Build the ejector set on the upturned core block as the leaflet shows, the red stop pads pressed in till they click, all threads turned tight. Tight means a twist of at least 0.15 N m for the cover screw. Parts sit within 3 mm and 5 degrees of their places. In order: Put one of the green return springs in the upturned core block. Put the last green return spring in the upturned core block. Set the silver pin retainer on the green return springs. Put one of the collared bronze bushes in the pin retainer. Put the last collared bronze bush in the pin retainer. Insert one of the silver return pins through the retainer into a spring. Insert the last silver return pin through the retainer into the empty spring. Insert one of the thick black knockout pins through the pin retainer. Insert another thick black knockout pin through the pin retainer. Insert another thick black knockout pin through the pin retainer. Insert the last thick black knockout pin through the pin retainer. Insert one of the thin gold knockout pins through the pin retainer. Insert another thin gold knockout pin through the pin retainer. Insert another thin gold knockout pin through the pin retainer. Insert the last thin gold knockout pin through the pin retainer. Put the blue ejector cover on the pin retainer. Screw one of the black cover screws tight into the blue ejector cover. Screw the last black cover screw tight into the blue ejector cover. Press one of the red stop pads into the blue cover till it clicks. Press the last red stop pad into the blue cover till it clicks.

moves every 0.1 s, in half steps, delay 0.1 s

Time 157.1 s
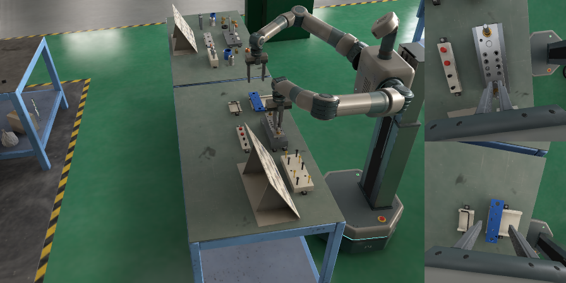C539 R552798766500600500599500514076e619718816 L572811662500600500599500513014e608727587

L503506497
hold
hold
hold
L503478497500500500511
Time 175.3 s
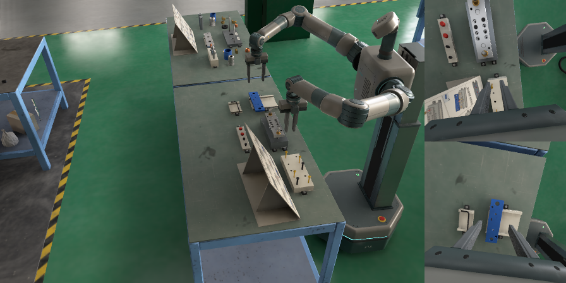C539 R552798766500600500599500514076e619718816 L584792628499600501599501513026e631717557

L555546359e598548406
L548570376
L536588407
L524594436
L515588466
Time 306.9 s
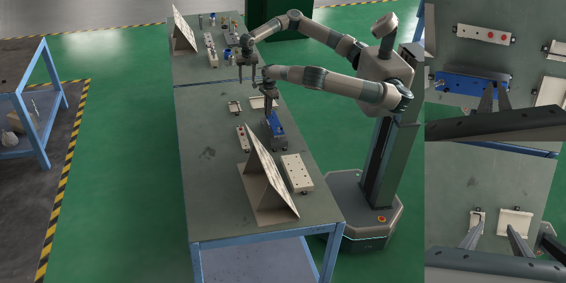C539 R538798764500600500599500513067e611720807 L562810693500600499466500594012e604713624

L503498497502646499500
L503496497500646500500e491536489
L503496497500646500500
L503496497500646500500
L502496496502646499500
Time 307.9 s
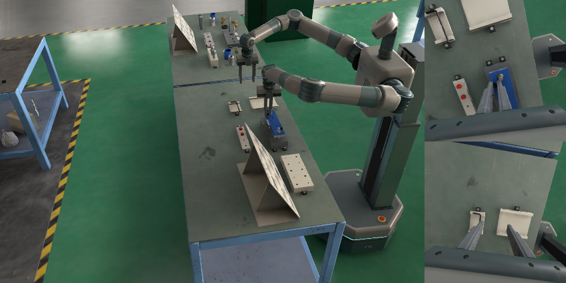C539 R538798764500600500599500513067e611720807 L563810694500600500599500489012e601726618

L502496496500646500500
L502496496500646500500e496522501
L502496496500646500500
L502496496500622500500
L502496496500580500500
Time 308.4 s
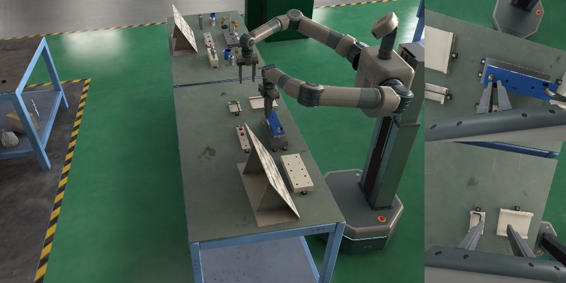C539 R538798764500600500599500513067e611720807 L563810693501600500544500410012e600731617

hold
hold
hold
hold
L502496496500454500540
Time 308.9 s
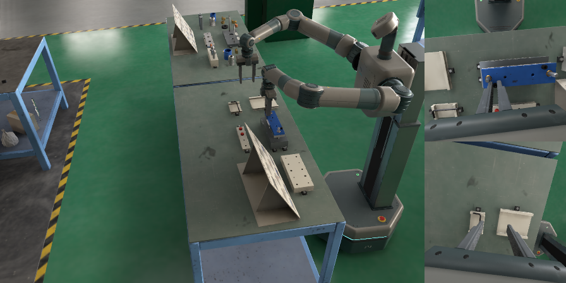C539 R538798764500600500599500513067e611720807 L563810693501600500520500402012e600732617

L502496496498410501540
L502496499500372503540
L503498500498360501524e504480510
L503498500501354502500
L502498499500354500500
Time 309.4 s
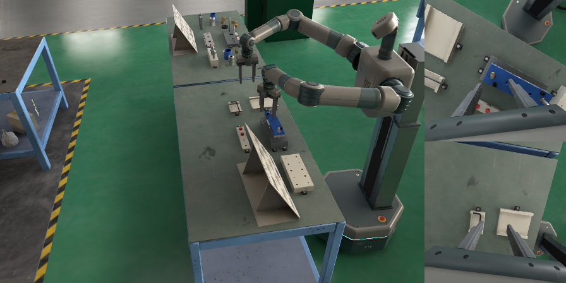C539 R538798764500600500599500513067e611720807 L562810693500600500576500435076e600730617

L503498497500354500500
L502496499500354500500e505476512
L503498497501354502500
L502498499501354502500
L503498497500354500500
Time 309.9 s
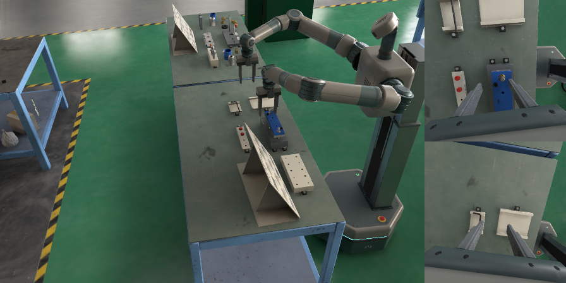C539 R538798764500600500599500513067e611720807 L562810693500600500595500531076e601725619

L503498500500354500500
L503498497500354500500
L502496499500354500500e507472517
L503498497500354500500
L502496499500354500500
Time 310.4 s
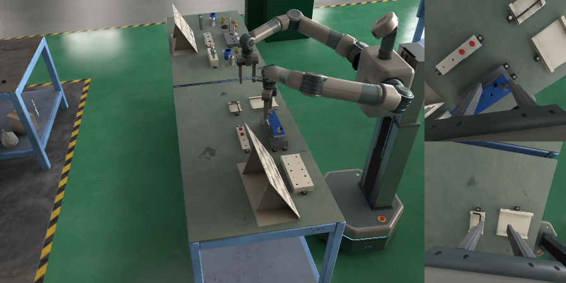C539 R538798764500600500599500513067e611720807 L562810693501600500524500597076e602720621

L503498497500354500500
L502498499498354501500
L503498497498354501500
L503498497498354501500
L503496497500354500500e514464531
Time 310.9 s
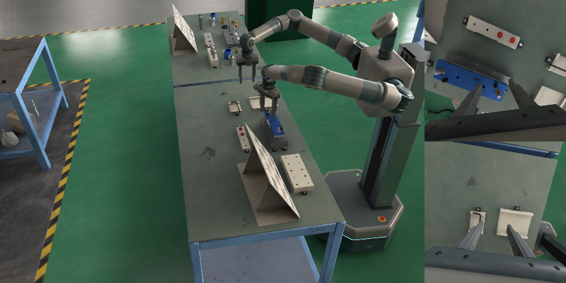C539 R538798764500600500599500513067e611720807 L562810693500600500431500572076e604713625

L503496497500360500500
L502496499500398500500
hold
L502498499500478500500
hold
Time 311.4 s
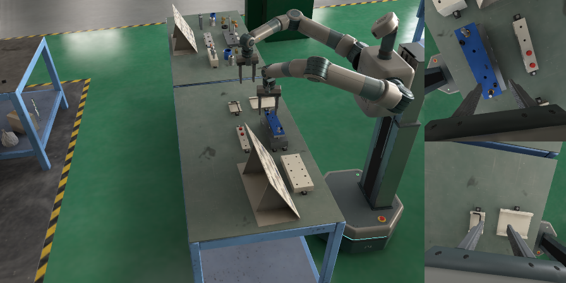C539 R538798764500600500599500513067e611720807 L562809693500600500400500506076e607706630

L503498497
hold
hold
L504498499501500502460
L504498499501500502460
L503498497500500500460
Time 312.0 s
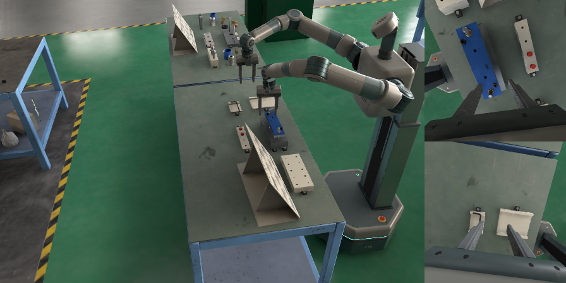C539 R538798764500600500599500513067e611720807 L562809693500600500400500505059e607705630

L503498497500500500464
hold
hold
hold
hold
L504498499500524500500
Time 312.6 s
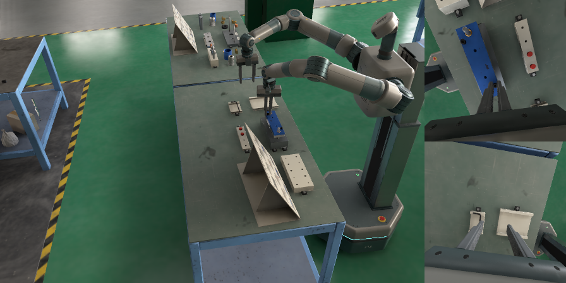C539 R538798764500600500599500513067e611720807 L563809693500600500400500505011e607705630

L504498499500568500500
L504498499500608500500
L504498499500634500500
L504498499502642499500
L504498499502646499500
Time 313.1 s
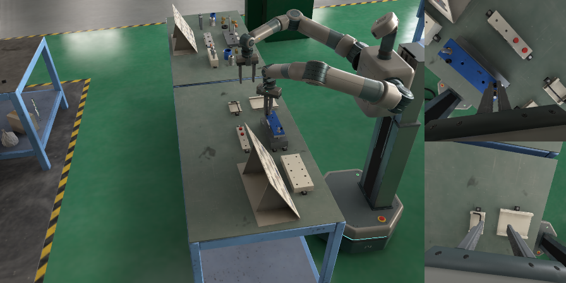C539 R538798764500600500599500513067e611720807 L562809693500600500418500558010e606709627

L503498497502648499500
L503498497500648500500
L503498497500648500500
L503496497500646500500
L503496497502646499500e491536489
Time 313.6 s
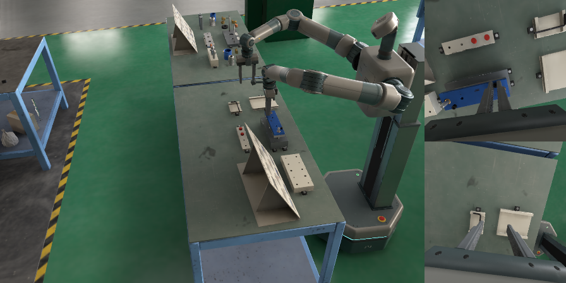C539 R538798764500600500599500513067e611720807 L562810693500600500506500600010e603717622

L505496496502646499500
L505496496502648499500
L505496496500648500500
L503496495500646500500
L503496495500646500500
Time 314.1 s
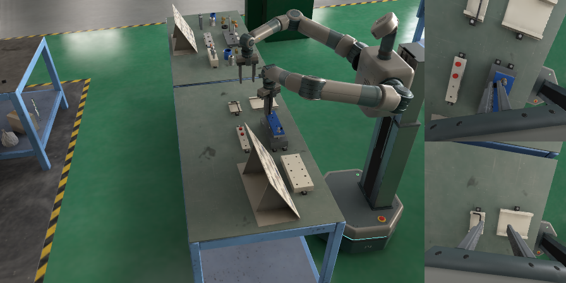C539 R538798764500600500599500513067e611720807 L563810694500600500588500548010e602723619

L503496495500646500500e493528498
L503496495500646500500
L502496496500646500500
L502496496500646500500
L500496494500646500500
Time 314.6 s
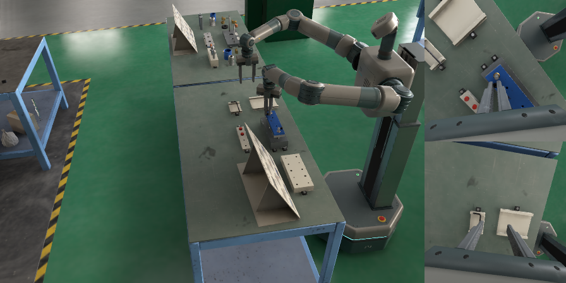C539 R538798764500600500599500513067e611720807 L563810694500600500587500451010e600728618

L500496494500646500500
L500496494500622500500e497516503
L502496496498580501500
hold
hold
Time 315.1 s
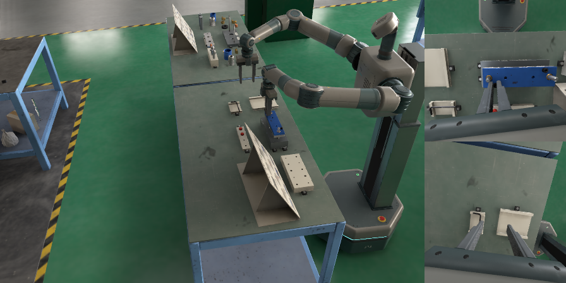C539 R538798764500600500599500513067e611720807 L563810693501600500523500403010e600732617

hold
hold
L502496496500454500540
L502496496500410500540
L500496497500372500540
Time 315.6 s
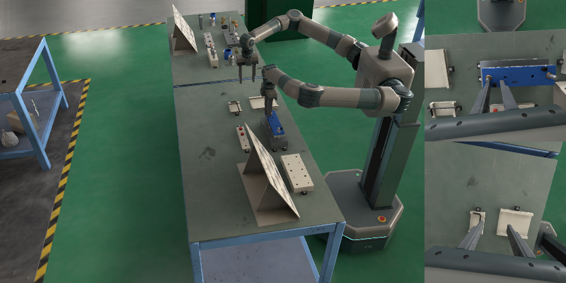C539 R538798764500600500599500513067e611720807 L563809693500600500530500405043e600732617

L502498499500360500525
L502498499500356500500e502480511
L504498499500354500500
L503498497500354500500
L502498499500354500500
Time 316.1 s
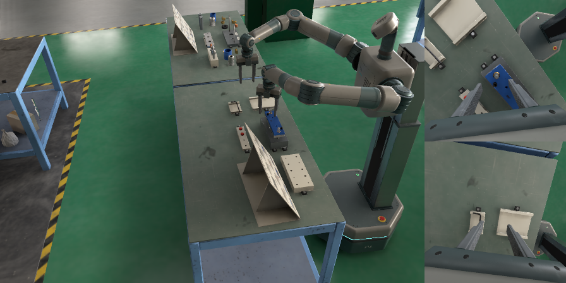C539 R538798764500600500599500513067e611720807 L563809693500600500596500470076e600728618

L503498497500354500500
L502498499498354501500
L502496499498354501500e506474513
L503498497500354500500
L503498500501354502500
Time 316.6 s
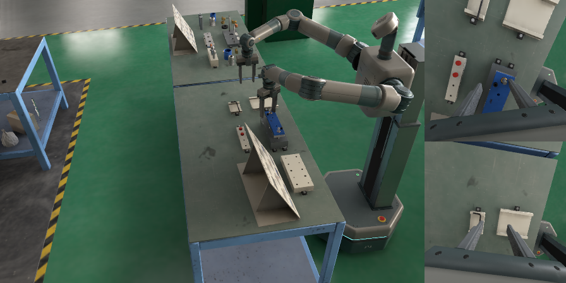C539 R538798764500600500599500513067e611720807 L563809693500600500576500565076e601723619

L503498497500354500500
L503498497500354500500
L502496499500354500500e508468522
L502496499500354500500
L503498497500354500500
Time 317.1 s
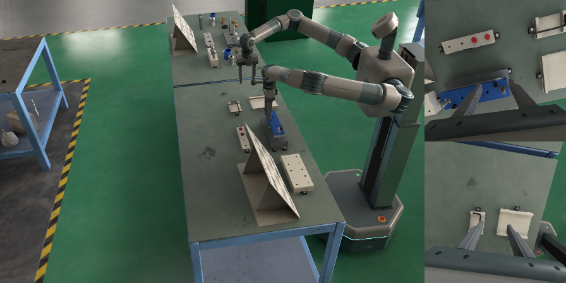C539 R538798764500600500599500513067e611720807 L563809693500600500485500599076e603717622

L503498497498354501500
L503498497498354501500
L502496499500354500500
L502496499500360500500
L502498499500398500500
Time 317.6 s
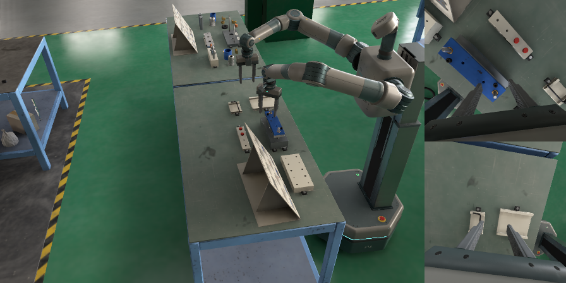C539 R538798764500600500599500513067e611720807 L563809693500600500408500539076e605710626

L503498497500442500500
hold
hold
hold
hold
L502498499500500500460
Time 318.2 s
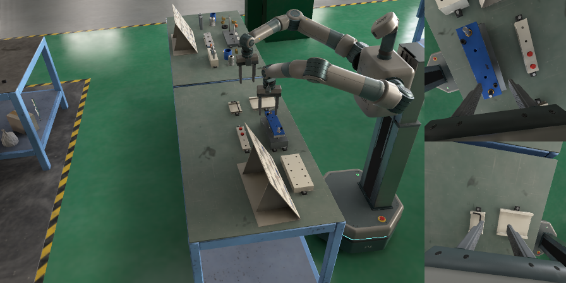C539 R538798764500600500599500513067e611720807 L563809693500600500400500505076e607706629

L502498499500500500460
L502498499500500500460
L503498497500500500463
hold
hold
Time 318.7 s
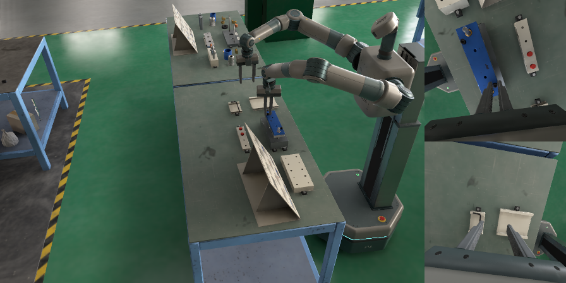C539 R538798764500600500599500513067e611720807 L563809693500600500400500505012e607707629

L502498499500524500500
L502498499500568500500
L502498499500608500500
L503498497500632500500
L503498497503642500500
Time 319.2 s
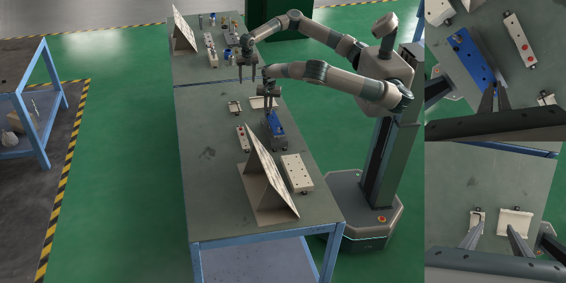C539 R538798764500600500599500513067e611720807 L563809693500600499405500533011e606709627

L503498497503646500500e486540478
L503498497502646499500
L503498497500646500500
L503496497500646500500
L503496497500646500500
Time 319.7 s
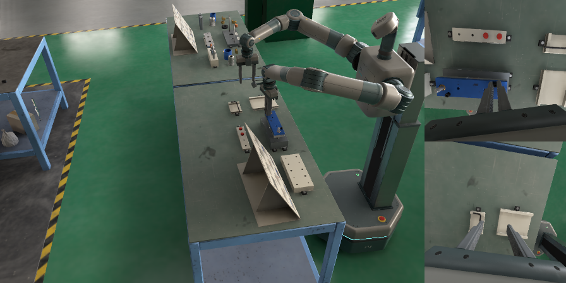C539 R538798764500600500599500513067e611720807 L563809693500600500476500597010e603716623

L503496497500646500500
L503496497500646500500
L503496497502646499500
L503496497502646499500e493530492
L503496497500646500500
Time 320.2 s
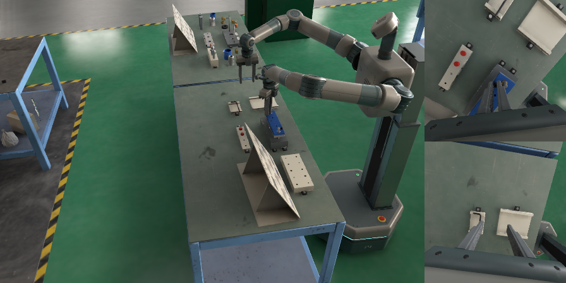C539 R538798764500600500599500513067e611720807 L563809693500600500570500572010e601723620

L502496496500646500500
L502496496500648500500
L502496496500648500500
L502496496500646500500
L502496496500646500500
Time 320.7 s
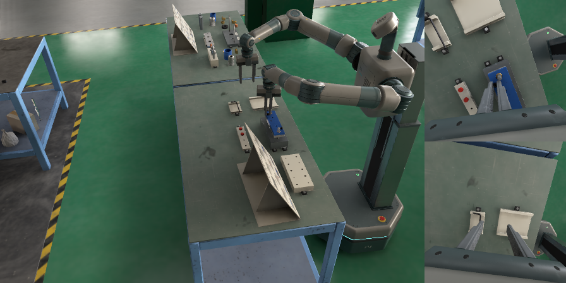C539 R538798764500600500599500513067e611720807 L563810693500600500598500478010e600728618

L502496496500646500500e497520500
L502496496500646500500
L502496496500622500500
L502496496500580500500
hold
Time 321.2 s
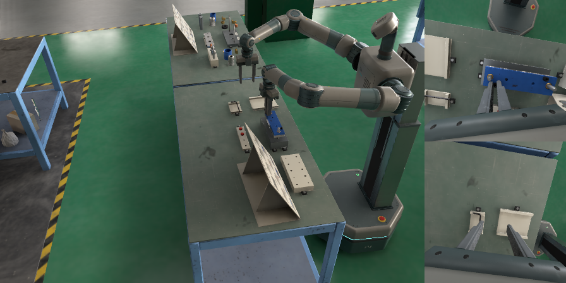C539 R538798764500600500599500513067e611720807 L563810693500600500535500406010e600732617

hold
hold
hold
L503498497500500500500
hold
hold
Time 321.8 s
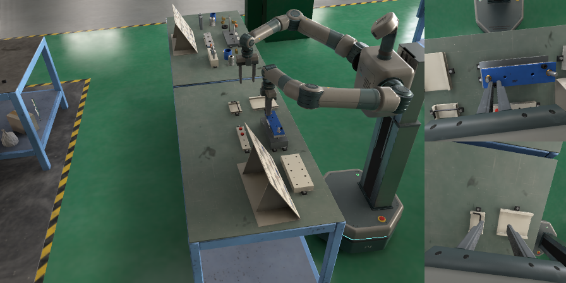C539 R538798764500600500599500513067e611720807 L563810693501600500518500402010e600733617

hold
L503496497500454500540
L502496496500412500540
L502496496500374500540
L502498499500360500530
L503498500498356501500
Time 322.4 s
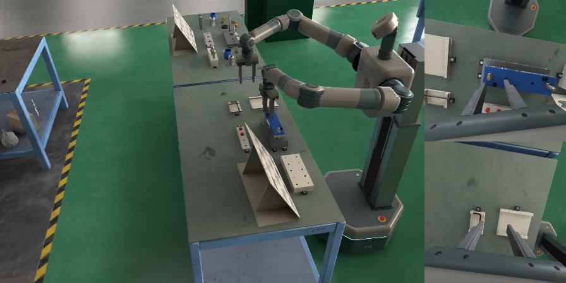C539 R538798764500600500599500513067e611720807 L563809693501600500552500415054e600732617

L503498500498354501500e504480510
L504498499500354500500
L503496497500354500500
L502496499501354502500
L502498499500354500500e505476512
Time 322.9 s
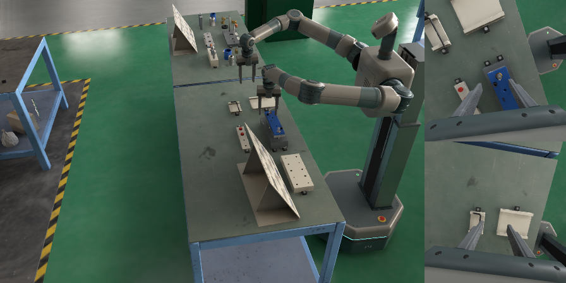C539 R538798764500600500599500513067e611720807 L563809693500600500600500498076e601728618

L503498497500354500500
L502498499500354500500
L503498497500354500500
L502498499500354500500
L502496499500354500500
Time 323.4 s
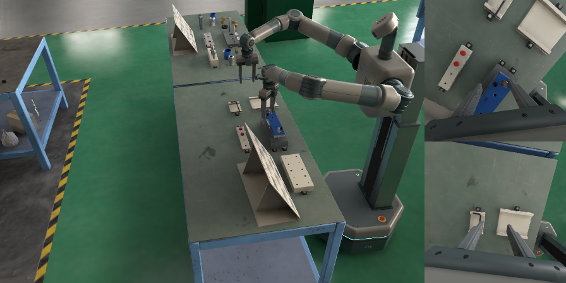C539 R538798764500600500599500513067e611720807 L563809693501600500554500584076e602722620

L503498497500354500500e507470520
L503498497498352501500
L503498497498352501500
L504498499498354501500
L503498497500354500500
